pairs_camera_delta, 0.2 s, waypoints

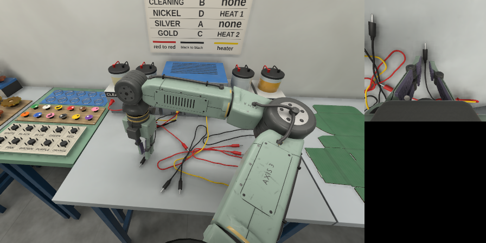R -129 101 587, -1 77 64, -94 -22 25, 18. Base. Camera 1301, 0 -75 -66

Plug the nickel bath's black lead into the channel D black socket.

position x=-2 y=+14 z=+5 | base forward=+0 left=+0 turn_left=+0.0
